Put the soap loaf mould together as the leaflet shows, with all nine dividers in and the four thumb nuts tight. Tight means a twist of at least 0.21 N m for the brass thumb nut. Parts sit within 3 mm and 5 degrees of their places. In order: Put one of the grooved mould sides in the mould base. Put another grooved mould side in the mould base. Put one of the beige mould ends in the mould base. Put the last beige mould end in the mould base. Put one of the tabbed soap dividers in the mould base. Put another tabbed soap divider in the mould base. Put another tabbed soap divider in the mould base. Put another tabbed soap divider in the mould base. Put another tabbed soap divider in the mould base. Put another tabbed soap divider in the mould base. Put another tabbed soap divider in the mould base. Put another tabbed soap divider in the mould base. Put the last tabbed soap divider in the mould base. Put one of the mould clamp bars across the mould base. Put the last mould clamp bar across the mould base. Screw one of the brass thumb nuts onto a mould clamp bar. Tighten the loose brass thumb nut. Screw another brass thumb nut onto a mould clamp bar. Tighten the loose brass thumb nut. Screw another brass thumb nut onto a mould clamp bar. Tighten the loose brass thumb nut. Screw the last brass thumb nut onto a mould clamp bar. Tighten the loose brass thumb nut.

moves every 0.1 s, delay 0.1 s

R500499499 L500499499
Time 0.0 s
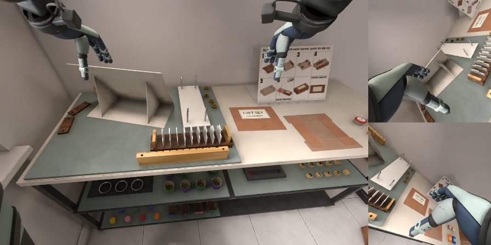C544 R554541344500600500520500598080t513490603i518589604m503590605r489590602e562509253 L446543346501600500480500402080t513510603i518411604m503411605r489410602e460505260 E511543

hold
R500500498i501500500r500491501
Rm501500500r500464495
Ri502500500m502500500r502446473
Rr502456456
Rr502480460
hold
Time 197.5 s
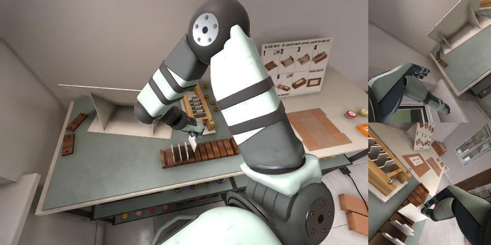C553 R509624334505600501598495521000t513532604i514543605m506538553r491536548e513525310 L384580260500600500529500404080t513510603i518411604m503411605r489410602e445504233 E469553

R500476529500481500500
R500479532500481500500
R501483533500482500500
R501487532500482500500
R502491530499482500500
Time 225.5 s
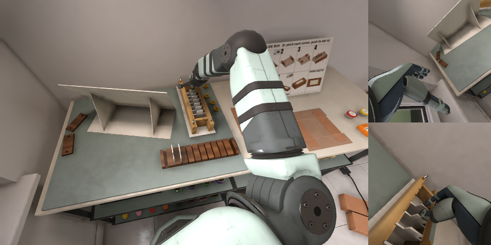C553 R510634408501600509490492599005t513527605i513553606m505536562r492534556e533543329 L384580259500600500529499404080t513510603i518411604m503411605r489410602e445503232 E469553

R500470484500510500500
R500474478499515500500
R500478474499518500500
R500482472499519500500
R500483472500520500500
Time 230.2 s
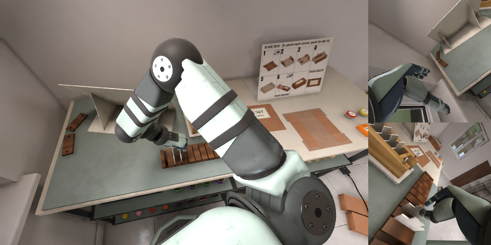C553 R495641324508600502599492507005t513527605i513553606m505536562r492534556e497542310 L384580260501600500529499404080t513510603i518411604m503411605r489410602e446504233 E469553

hold
hold
R501500500
hold
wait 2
Rt500504500i501495500
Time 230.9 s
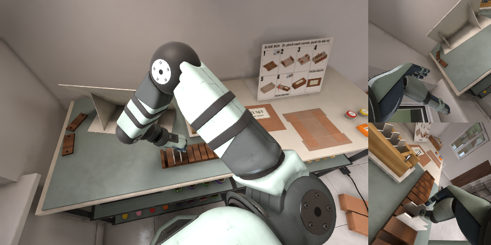C553 R495642324508600502599492507005t513527605i513553606m505536562r492534556e496542310 L384580260501600500529500404080t513510603i518411604m503411605r489410602e445504233 E469553

Rt500505500i501493500
Rt500505500i501493500
Rt500505500i501493499
Rt500505500
Rt500502499i500497499
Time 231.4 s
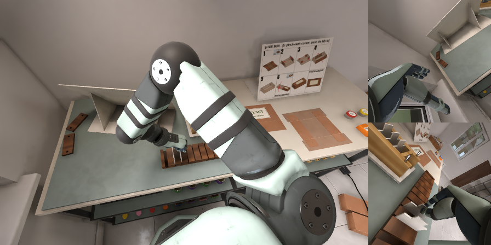C553 R495642324508600502599492507000t513532605i514545606m505536562r492534556e496542310 L384580260501600500529500404080t513510603i518411604m503411605r489410602e445504233 E469553

Rt501505498i501494498r500500499
Rt501509496i502489496m500500497r500500497
hold
hold
R502486500t501509497m500500497r500500498
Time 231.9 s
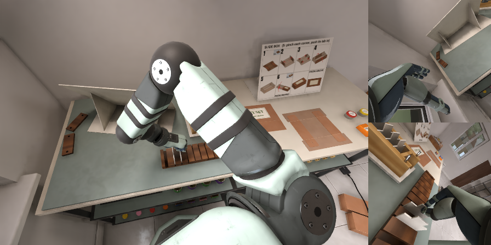C553 R495642324508600502599492507000t513533604i515544606m505537559r492534553e496542310 L384580260501600500529500404080t513510603i518411604m503411605r489410602e445504233 E469553

R502473501r500500498
R503464509500496500500m500500497r500500498
R505462518499491500500
R507465528499486500500m500500497r500500498
R509471534499483500500
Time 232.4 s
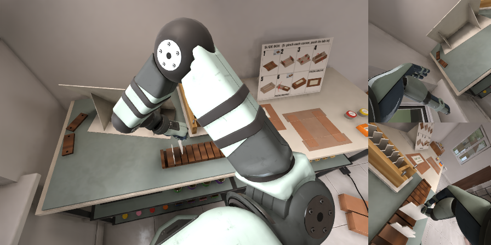C553 R496625332508600502598492518000t513533604i515544606m505537555r492534550e502529305 L384580260501600500529500404080t513510603i518411604m503411605r489410602e445504233 E469553

R509476538499482500500
R509478540500482500500m500501499r500501498e511489499
R508481541500482500500
R508485541499481500500
R508488538499481500500
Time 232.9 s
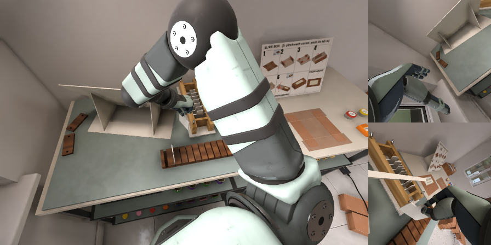C553 R500615353507600503586492550000t513533604i515544606m505538553r492535548e507524304 L384580260501600500529500404080t513510603i518411604m503411605r489410602e445504233 E469553

R507491535500482500500m500500499r500501499
R506494534500482500500
R506496533500481500500
R506497533500481500500
R506499534500482500500
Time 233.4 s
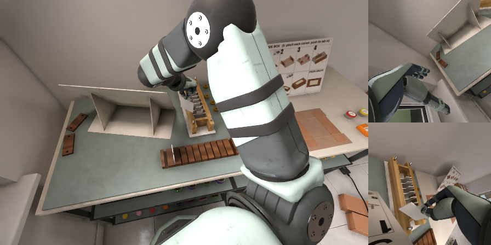C553 R503611371507600504565492576000t513533604i515544606m505538552r492536547e513523307 L384580259501600500529500404080t513510603i518411604m503411605r489410602e445504233 E469553

R506501534500482500500
R506502534500481500500
R505503534500481500500
R505503534500481500500
R505503533500482500500
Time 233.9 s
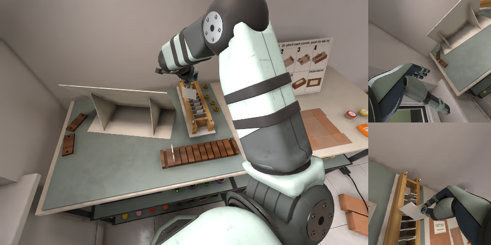C553 R505613390507600505536493593000t513533604i515544606m505537552r492536547e520526314 L384580259500600500529500404080t513510603i518411604m503411605r489410602e445504232 E469553

R505503533501482499500
R505503533501482499500
R505504533500481500500t502510497
R505505532500482500500
R505507528501484500500
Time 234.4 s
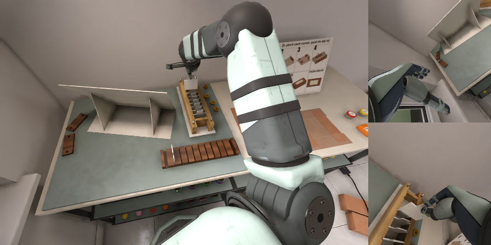C553 R508616410506600507500492600000t513533604i515544606m505537552r492536547e527533322 L384580259500600500529500404080t513510603i518411604m503411605r489410602e445504232 E469553

R503511520501489500500
R502514512500494500500
R501514505
R500511500
R500506498
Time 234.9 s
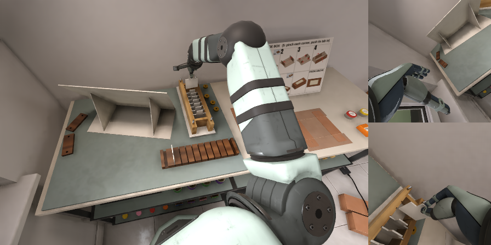C553 R508622415506600508492493599000t513533604i515544606m505538552r492536547e528541327 L384580259500600500529499404080t513510603i518411604m503411605r489410602e445504232 E469553

hold
hold
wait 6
R499498499
hold
hold
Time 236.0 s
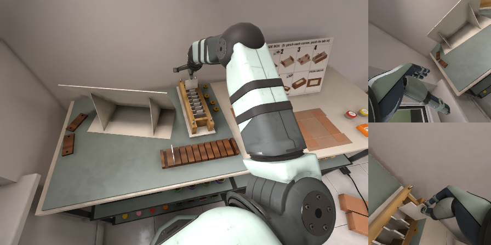C553 R508622415506600508492492599000t513533604i515544606m505537552r492536547e528541327 L384580259500600500529499404080t513510603i518411604m503411605r489410602e445504232 E469553

hold
R500499498502501500500
R499500497504501499500
R498501497503501499500
R499501498
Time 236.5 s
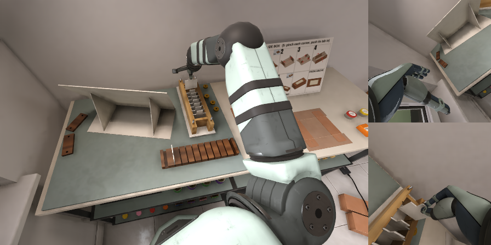C553 R507623414507599511494489599000t513533604i515544606m505537552r492536547e527541327 L384580259500600500529500404080t513510603i518411604m503411605r489410602e445504232 E469553

R500501499
R501500499501500500500
hold
hold
Rt503509497i501491497
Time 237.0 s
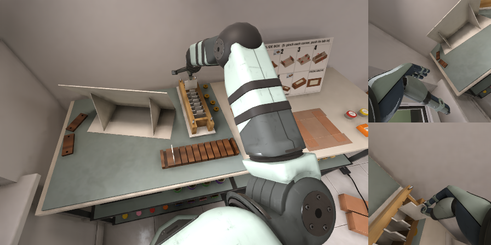C553 R507623414507599512494488599000t513533604i515544606m505537552r492536547e527541327 L384580259500600500529500404080t513510603i518411604m503411605r489410602e445504232 E469553

hold
hold
hold
hold
R501500499
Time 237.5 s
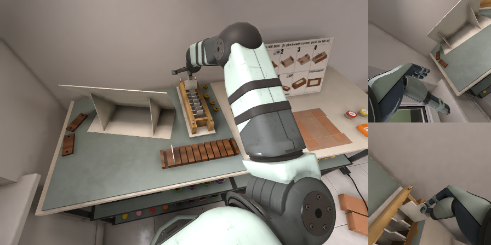C553 R507623414507599512494488599000t514533604i515544606m505537552r492536547e527541327 L384580259500600500529499404080t513510603i518411604m503411605r489410602e445504232 E469553

R501501499
R501502499
R500502499500499500500
R500502498
R499502498
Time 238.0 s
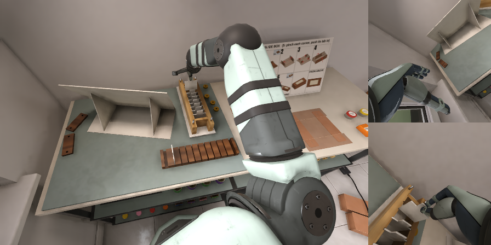C553 R508625414507599512493488599000t514533604i515544606m505537552r492536547e527542327 L384580259500600500529499404080t513510603i518411604m503411605r489410602e445504232 E469553

R499502498
R499502499
R500503499
R501503499
hold
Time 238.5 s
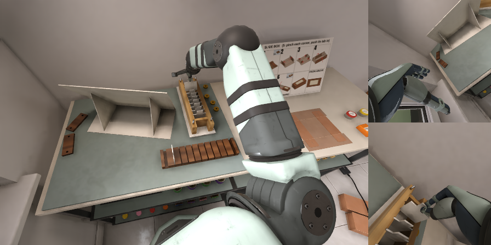C553 R507626414507599512493488599000t515533604i515544606m505537552r492536547e527543328 L384580259500600500529500404080t513510603i518411604m503411605r489410602e445504232 E469553

R501499499
hold
Rt501509496
hold
hold
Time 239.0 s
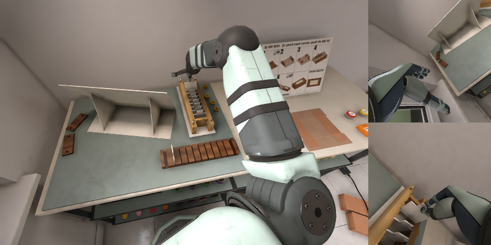C553 R507626414507599512493488599000t514533604i515544606m505537552r492536547e527543327 L384580259500600500529499404080t513510603i518411604m503411605r489410602e445504232 E469553

hold
R501494499
R501490499
R502492499
R502497498
R502499499
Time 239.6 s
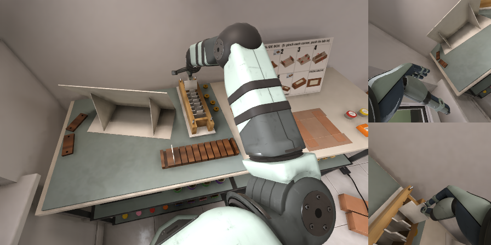C553 R507624414507599512493488599000t514533604i515544606m505537552r492536547e527541327 L384580259500600500529500404080t513510603i518411604m503411605r489410602e445504232 E469553

R501499499
hold
Rt500509497i501490496
hold
hold
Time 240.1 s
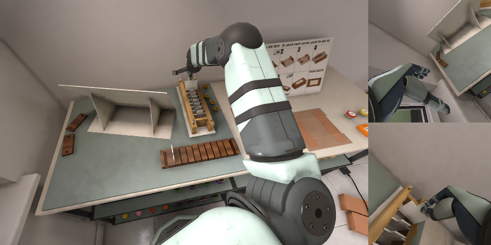C553 R508624414507599512493488599000t514533604i514544606m505537552r492536547e527541327 L384580259500600500529499404080t513510603i518411604m503411605r489410602e445504232 E469553

R501498499502497500500
R501498498504494501500
R501498498505493501500
R501498498505493501500
R501499498504495501500
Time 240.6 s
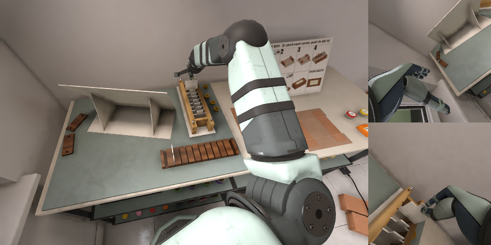C553 R508623414505598518485483597000t513533604i514544606m505537552r492536547e530539326 L384580259500600500529499404080t513510603i518411604m503411605r489410602e445504232 E469553

R501501498
hold
hold
hold
hold
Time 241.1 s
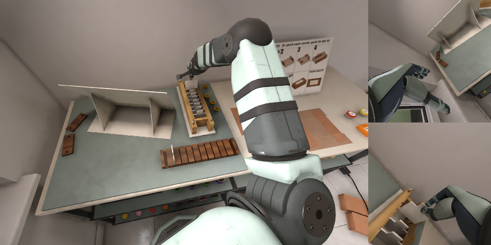C553 R508623414504598520482481596000t513533604i514544606m505537552r492536547e531539327 L384580259500600500529499404080t513510603i518411604m503411605r489410602e445504232 E469553

hold
R500500499
R500501500499501501500
R499502501498501501500
R500503500
R500503499
R499502498
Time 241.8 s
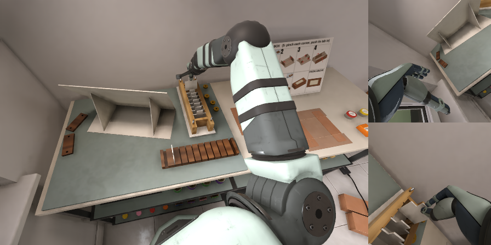C553 R508625415503598518483482597000t513533604i514544606m505537552r492536547e531541327 L384580259500600500529499404080t513510603i518411604m503411605r489410602e445504232 E469553

R499501498
R499501499
R500502499
R500503499
R501502499
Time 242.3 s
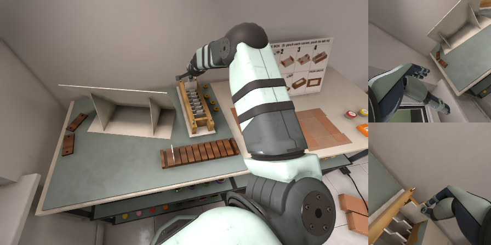C553 R507627415503598519483482597000t513533604i514544606m505537552r492536547e530542328 L384580259500600500529500404080t513510603i518411604m503411605r489410602e445504232 E469553

hold
hold
hold
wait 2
R501507499500500501500
R502515499500501502500
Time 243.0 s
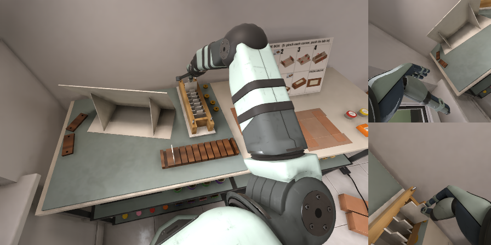C553 R507628415503598519483482597000t513533604i514544606m505538552r492536547e531543328 L384580259500600500529500404080t513510603i518411604m503411605r489410602e445504232 E469553

R503520499500501503500
R503520499
R503519499500500502500
R502517499500500502500
R502512499500500502500
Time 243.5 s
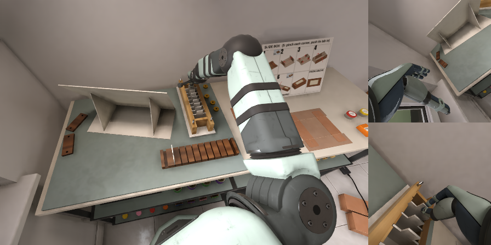C553 R509639415499598518485482597000t513533604i514544605m505537552r492536547e532550331 L384580259500600500529499404080t513510603i518411604m503411605r489410602e445504232 E469553

R501506498
hold
R500501499
hold
hold
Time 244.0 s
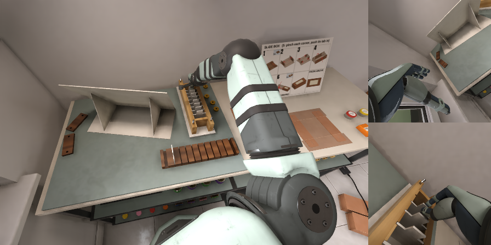C553 R509640415498598518485482597000t513533604i514544606m505537552r492536547e532551332 L384580260500600500529500404080t513510603i518411604m503411605r489410602e445504233 E469553

hold
Rt501504499i501495499
Rt501500500i500499500
Rt500499500i500501500
hold
Rt500499500i500501500
Rt500499500i500503500
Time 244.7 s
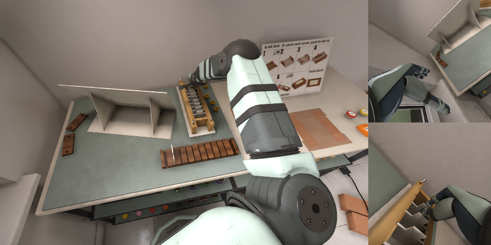C553 R509640415498598518485482597000t513530604i514543606m505537552r492536547e532551332 L384580259500600500529499404080t513510603i518411604m503411605r489410602e445504232 E469553

Rt500496500i499508500m500500501
Rt500494500i498515500m500499505r500499504
Rt500493500i499510498m500498506r500498505
Rt499492500i499504499m500500504r500498506
Rt499492500i500498500m500500502r500499505
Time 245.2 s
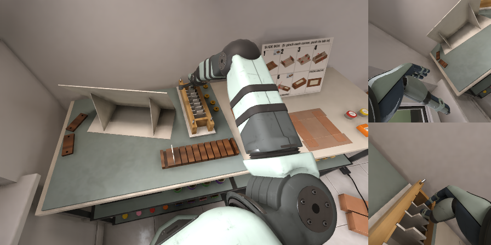C553 R509640415498598518485482597004t513528603i513554605m505536558r492534552e532551331 L384580259500600500529499404080t513510603i518411604m503411605r489410602e445504232 E469553

Rt499491501m500500502
Rt499491501m500500502r500500502
R501500496t499490502m500500502
Rm500500502r500500501
Rt500490502
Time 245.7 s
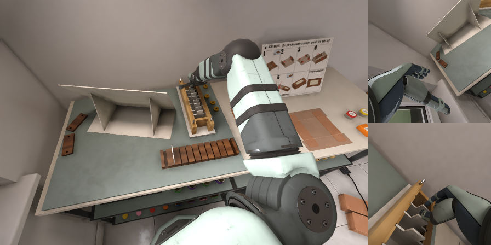C553 R509640415498598518485481597006t512525604i513552605m506536560r492534555e532551331 L384580259500600500529500404080t513510603i518411604m503411605r489410602e445504232 E469553

Rm500500502
hold
hold
hold
R501495496
R501483495
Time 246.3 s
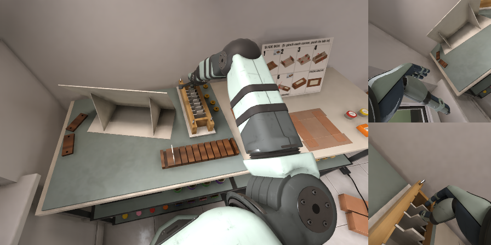C553 R509639415498598518485482597007t513524604i513552605m506536562r492534555e532550331 L384580259500600500529499404080t513510603i518411604m503411605r489410602e445503232 E469553

R500472490500504500500
R499469483500509500500
R498473476499514500500t500504500
R497478473498517500500t500508499
R497481472498518500500t500509499
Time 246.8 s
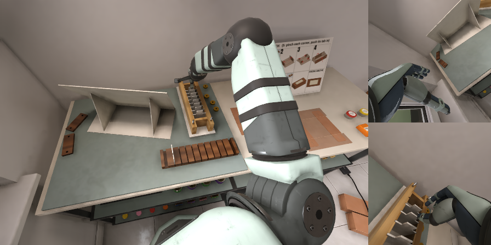C553 R508626406501599517503483599011t513521605i513552605m506536562r492534555e530536325 L384580259500600500529500404080t513510603i518411604m503411605r489410602e445504232 E469553

R498484471499518500500
R498484470499519500500
R497484470498519500500
R497484470498519500500
R497485470498519500500
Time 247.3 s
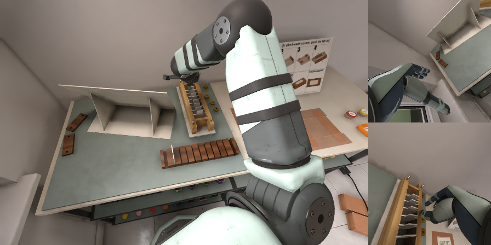C553 R507617389505599513539486591005t513526604i513552605m506536562r492534555e522528317 L384580259500600500529499404080t513510603i518411604m503411605r489410602e445504232 E469553

R497486470498518500500
R497487470499518500500
R496488469499518501500
R496489468499518501500
R496490467499518501500
